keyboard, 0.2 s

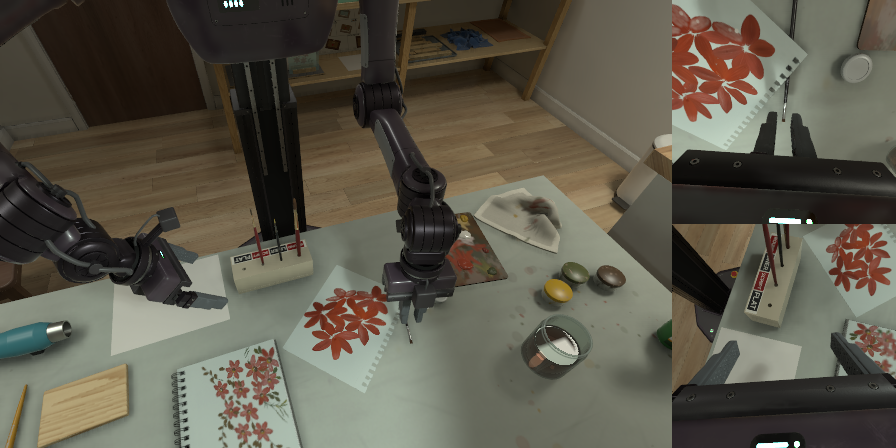R -230 544 363, 44 83 34, 62 0 -79, 110. L 141 606 327, 1 99 -14, 100 0 10, 16. Base. Camera 658, 0 74 67, 100 -1 0

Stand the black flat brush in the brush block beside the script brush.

L> d1 f13 s2 i4
